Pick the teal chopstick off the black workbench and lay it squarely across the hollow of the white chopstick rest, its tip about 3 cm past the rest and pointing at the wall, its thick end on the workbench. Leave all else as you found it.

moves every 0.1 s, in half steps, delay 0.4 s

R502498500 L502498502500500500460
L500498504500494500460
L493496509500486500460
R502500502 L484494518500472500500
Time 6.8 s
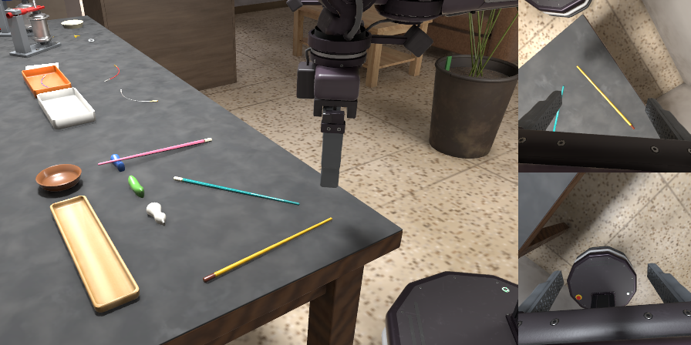C531 R534581474500600500513500599110e620515500 L519573380500600500487500401110e609516391

L473494527500454498460
L464492536500438496460
L455490544500424496460
L453488545500418498469
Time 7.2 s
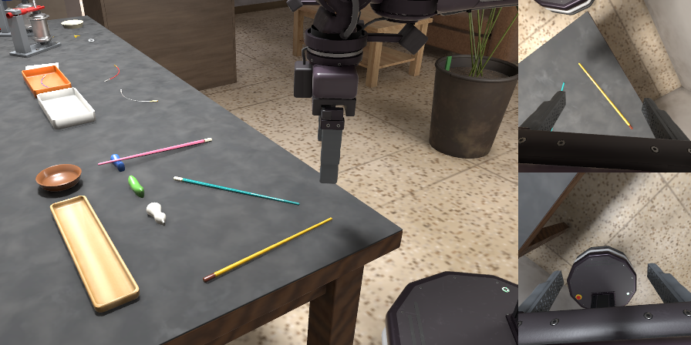C531 R534581474500600500513500599110e620515500 L518572381500600500495500400093e608516391

L455488546502418498500
L457488544502418498500
L457486544502416498500
L457484544502416498500
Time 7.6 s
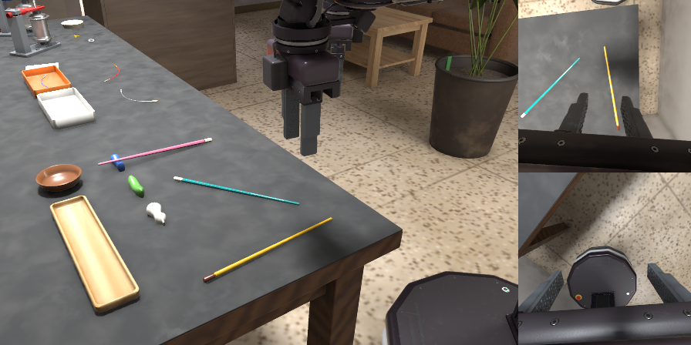C531 R534582474500600500513500599110e620515500 L510571388503600501537500407042e599514392

L459484542504418500500
L460484538504418500500
L462484536504416500500
L462484536502416500500
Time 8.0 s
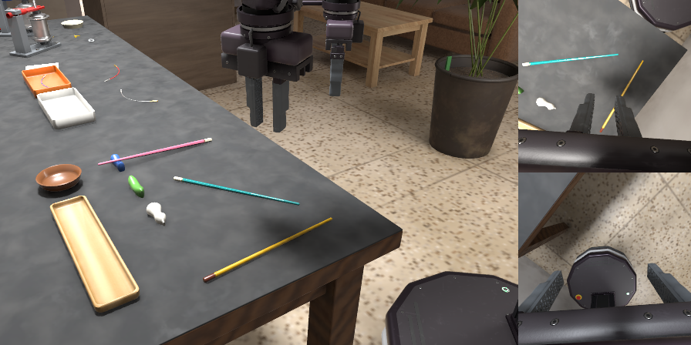C531 R534581474500600500513500599110e620515500 L500569398503600504586500448026e587510397

L464484534502418502500
L464482532502418502500
L467482531502418502500
L469480529502422502500
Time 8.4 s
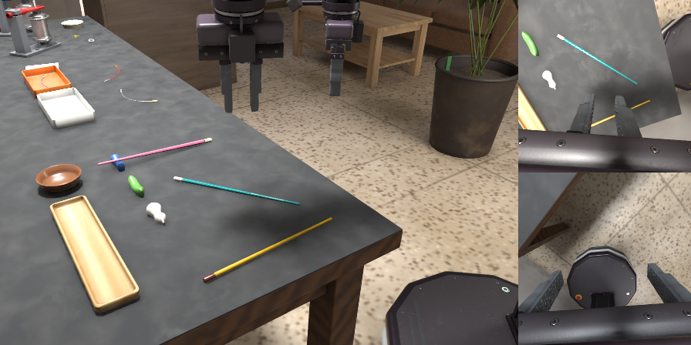C531 R534582474500600500513500599110e620515500 L489566407499600508598500519026e576504404

L473482523502428504500
L482486518502444504500
L491490511502464502500
L496492504500480500500
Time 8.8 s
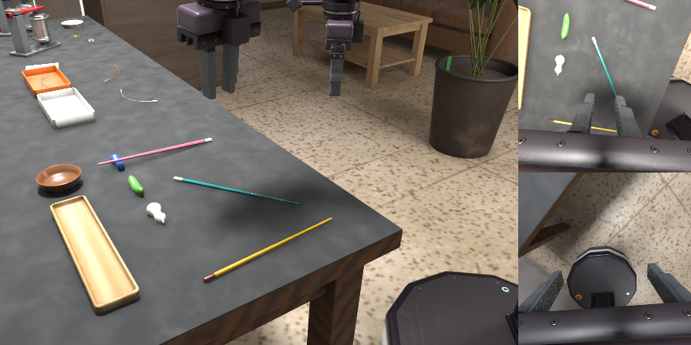C531 R534582474500600500513500599110e620515500 L480562414493599507568500574026e568494413

hold
hold
R502498500
hold
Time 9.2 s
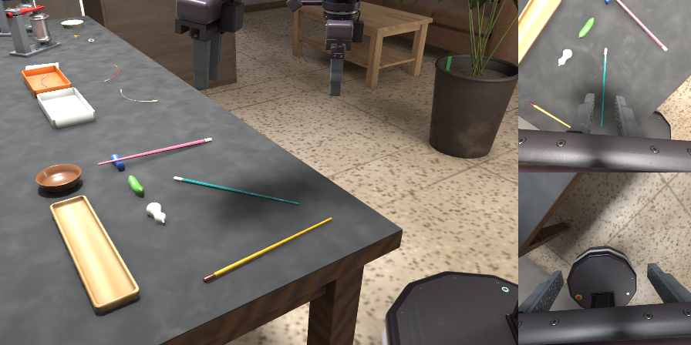C531 R534582474500600500513500599110e621516500 L476560418489599505537500593026e564488419

hold
hold
L506496499
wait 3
R502502500 L504500500
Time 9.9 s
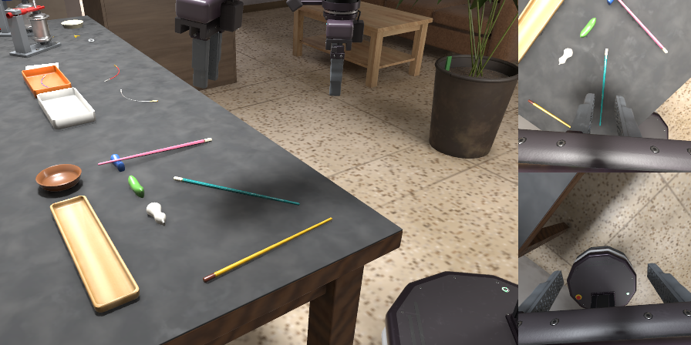C531 R534581474500600500513500599110e621516500 L476560418489599504534500594026e563487419

R502510500e494512497 L504510500e500514496
R502524500e494528497 L504524500e498530496
R502538500e494538497 L504538498e496536498
R502548500e494540497 L502546498e496536500
R502550500e494540497 L502548500e496538500
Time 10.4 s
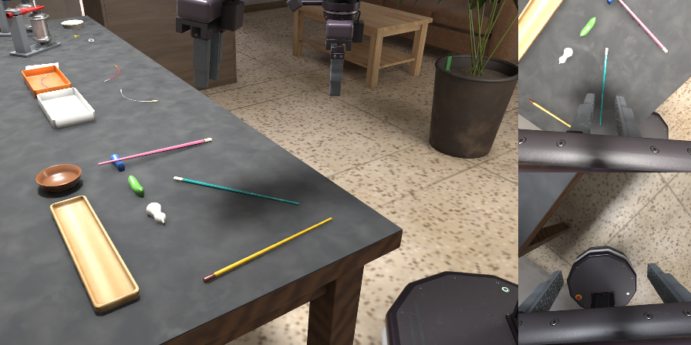C531 R534582474500600500513500599110e621516500 L476560418489599504535500594026e563488419

R502542500e494540499 L502542500e496538500
R502540500e494540499 L504538498e496538500
R502538500e494540497 L504536498e496538500
R502538500e494540497 L504538500e496538500
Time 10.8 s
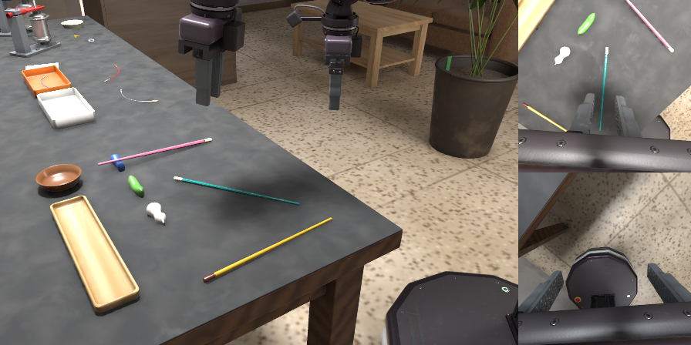C531 R534590474500600500513500599110e620523500 L477569418489599504535500594026e564496418

R502540500e494540497 L502540500e496538500
R502540500e494540499 L502540500e496538500
R502538500e496540500 L502536500e496536500
R502530500e496540500 L504528498e496536500
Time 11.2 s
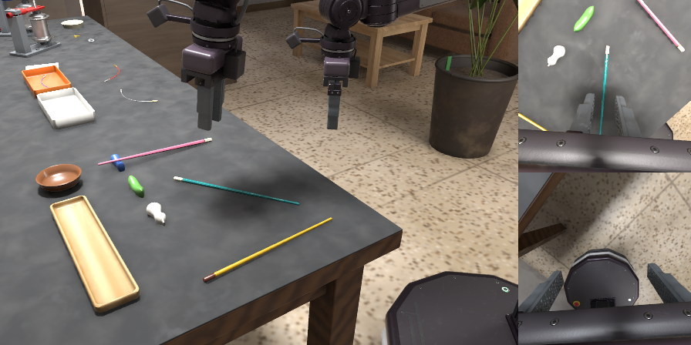C531 R534600474500600500513500599110e620532500 L477578418489599504535500594026e564505418

R502516500e496530498 L504516498e496526500
R502504500 L504504500
hold
hold
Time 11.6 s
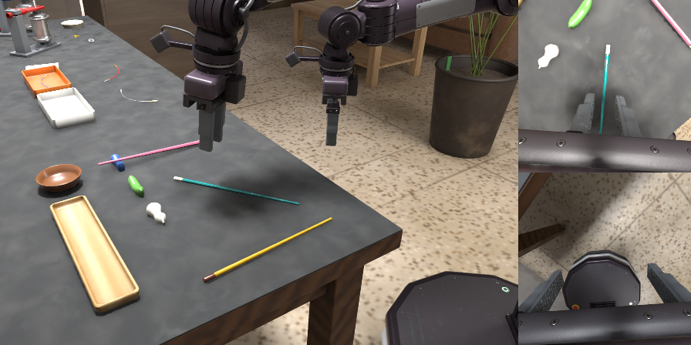C531 R534609474500600500513500599110e620542500 L476588418489599504535500594026e564515418

hold
hold
L506506499498500498500
L508516499497500494500
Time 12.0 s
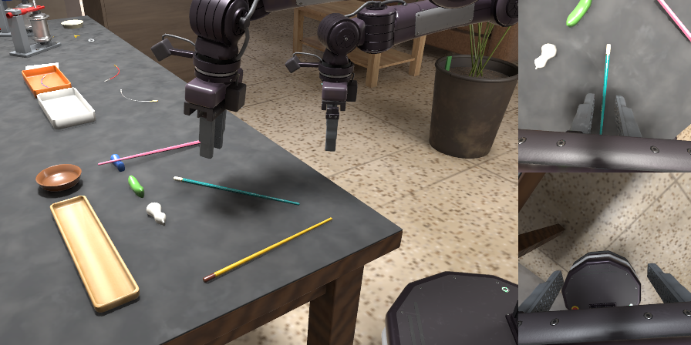C531 R534611474500600500513500599110e621546500 L477590418489599504534500594026e564518418

L512532499495500487500
L512546497493498485500
L510550497495498489500
L508544499498500496500
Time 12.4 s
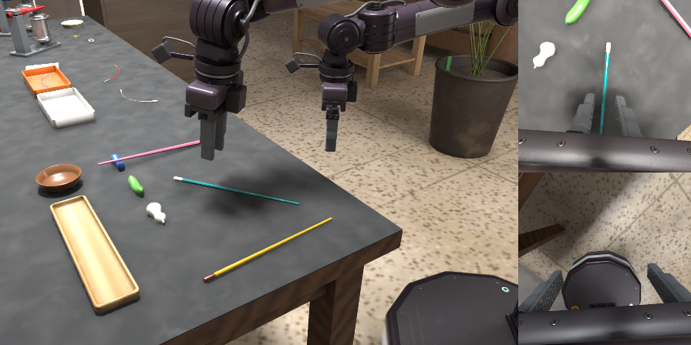C531 R534611474500600500513500599110e620546500 L477591418491599504535500594026e563518418

L506534501
L504524500e492496483
L504514500e495500487
L506510499e497502490
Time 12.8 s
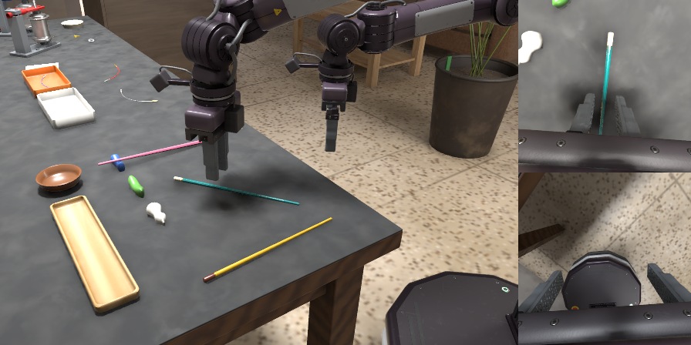C531 R534611474500600500513500599110e620546500 L479601418500600500534500594026e557512414

L504504498e497500492
L506500499500500500500e497498494
hold
hold
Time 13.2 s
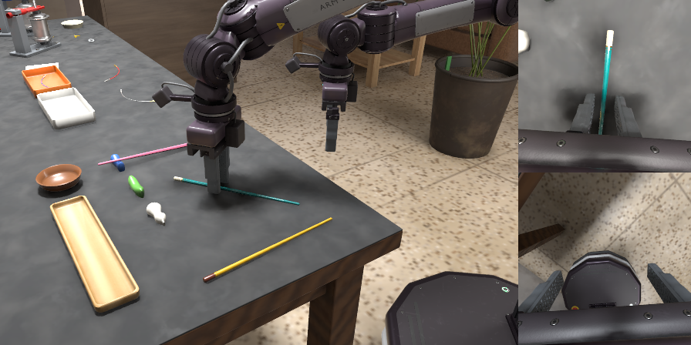C531 R534611474500600500513500599110e621545500 L479607418500600500534500594026e556511412

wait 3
L506496499
hold
hold
L506496501500500500474
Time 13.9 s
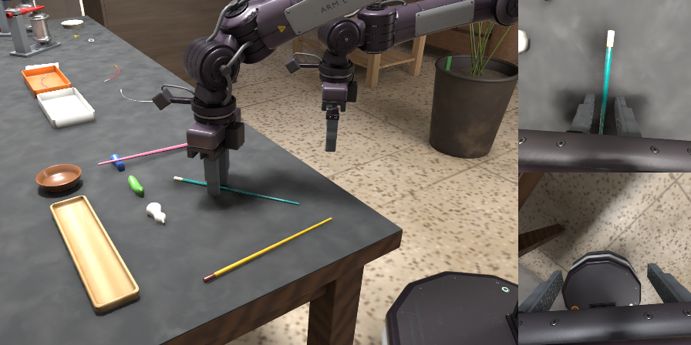C531 R534611474500600500513500599110e620545500 L479608418500600500534500594026e556512411

hold
hold
hold
L504496498
hold
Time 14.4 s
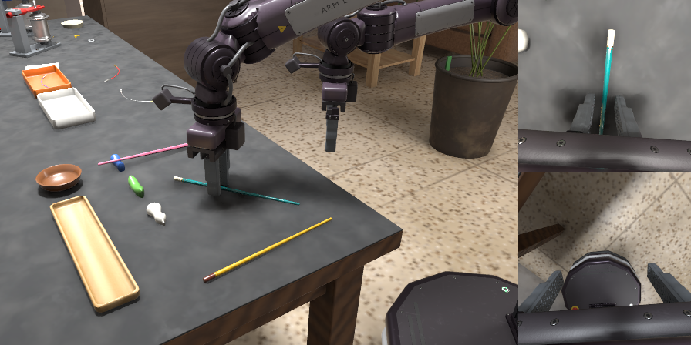C531 R534611474500600500513500599110e620545500 L479608418500600500534500594026e556512411

hold
hold
L506486499
L506476499500502500500
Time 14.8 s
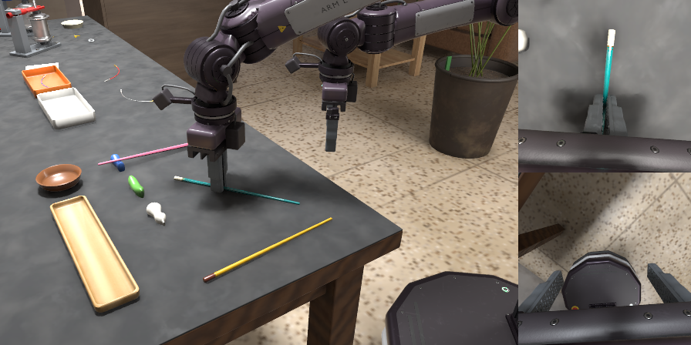C531 R534611474500600500513500599110e620545500 L479608418500600500534500594005e556512411

L506464499500516500500
L506456497498532500500
L506464497498552498500
L507476493498568498500
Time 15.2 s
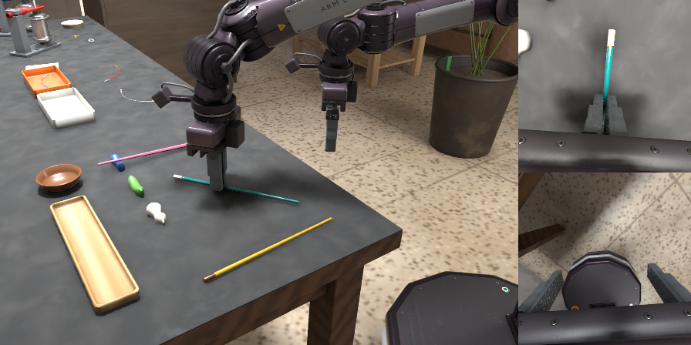C531 R534611474500600500513500599110e620545500 L479607417500600500534500594004e557512412

L505486490498576498500
L505492492498578498500
L505494492498578500500
L505498490498576500500
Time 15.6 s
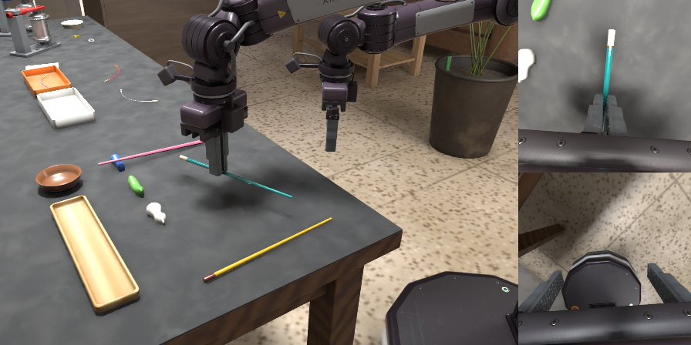C531 R534611474500600500513500599110e620545500 L479599417500600499556500583004e559515414

L505500490498576500500
L505498492498576500500
L505500492498576500500
L503502492498576500500
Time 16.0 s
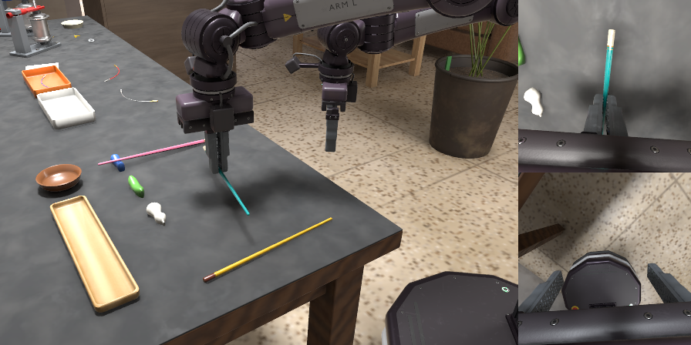C531 R534611474500600500513500599110e620545500 L480597415500600497595501530004e563520411

L503504492498578502500
L502506496500576502500
L502510496500570502500
L502514496498560502500
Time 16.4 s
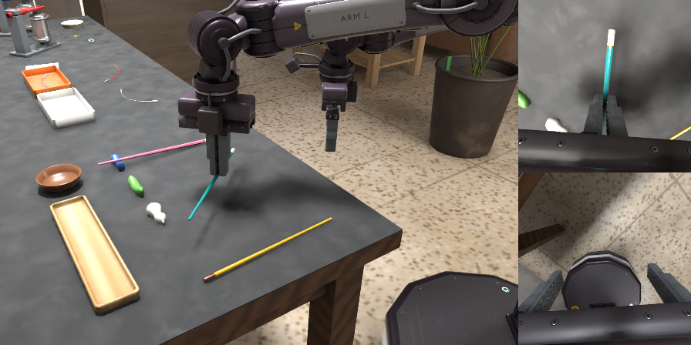C531 R534611474500600500513500599110e620545500 L480598413499600495596500471004e567526407

L502516498498538500500
L502514500500518500500
L502506502
L504502500
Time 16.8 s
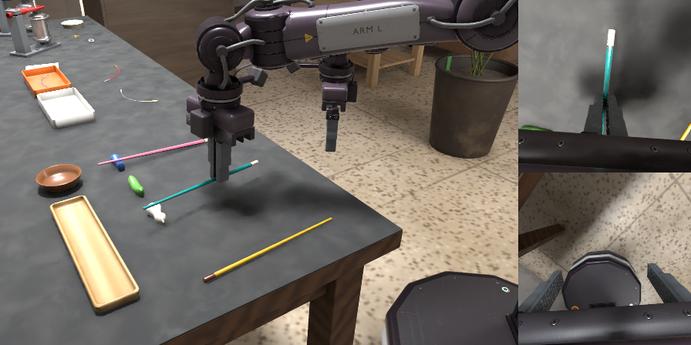C531 R534611474500600500513500599110e620545500 L480600412495600496566500425004e570530403

hold
hold
hold
hold
